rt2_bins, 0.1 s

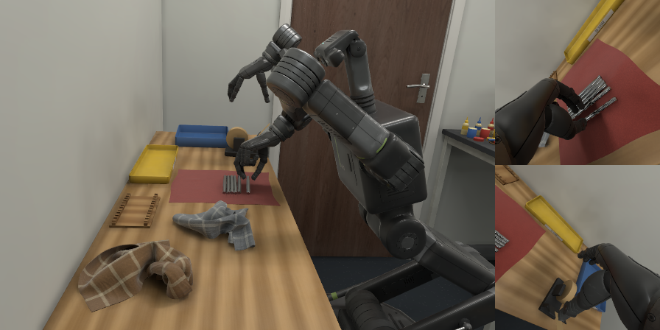R 413 -226 1023, 0 -17 -98, 100 0 0, 96, tips 15 -12 123, 21 106 124, 4 106 125, -13 107 122, -28 104 102. L 423 -2 838, 14 20 -97, -99 6 -13, 15, tips 15 -32 124, 23 -62 126, 6 -62 126, -10 -40 66, -22 -39 60. Base. Camera 539 1079 1231, -10 -94 -32, -100 8 6

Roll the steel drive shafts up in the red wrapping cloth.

0 128 128 128 128 128 128 0 128 128 128 128 128 128 128 128 128 128 128 128 128 128 128 128 128 131 128 128 128 213 128 128 128 128 128 128 128 128 128 128 128 128 128 128 128 128 128 128
